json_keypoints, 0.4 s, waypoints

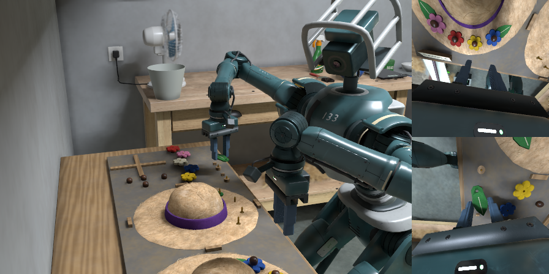R 338 -225 81, 0 -1 -100, 96 28 0, 33. L 374 321 140, 0 -1 -100, -3 -100 1, 40. Base. Camera 756 1083 639, -26 -90 -34, -96 28 -2
{"right": {"points": [338.3, -223.5, 200.7, 312.9, -232.1, 80.8, 363.5, -217.1, 80.6]}, "left": {"points": [373.1, 321.8, 259.8, 372.7, 290.9, 140.0, 374.5, 350.9, 139.5]}, "base": [0.0, 0.0, 0.000]}

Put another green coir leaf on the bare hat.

{"right": {"points": [346.5, -123.1, 210.7, 330.6, -141.2, 90.6, 363.0, -104.7, 90.8]}, "left": {"points": [373.5, 321.8, 260.2, 373.2, 290.7, 140.5, 375.0, 350.7, 139.9]}, "base": [0.0, -0.2, 0.000]}
